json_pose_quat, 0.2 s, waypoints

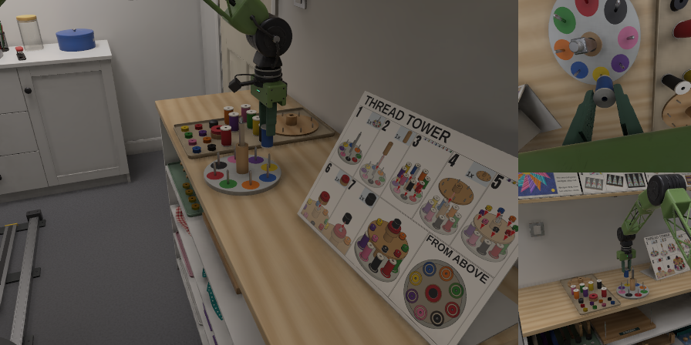R 945 -71 927, 0 0 -100, 0 100 0, 30. Base. Camera 535 -995 1369, 34 81 -48, 92 -39 0
{"arm": {"position": [0.945, -0.071, 0.927], "rotation": [0.000, 0.000, -1.000, -0.002], "gripper": 0.030}, "base": [0.000, 0.000, 0.000]}

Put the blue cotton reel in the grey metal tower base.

{"arm": {"position": [0.932, -0.113, 0.931], "rotation": [0.000, 0.000, -1.000, 0.000], "gripper": 0.000}}
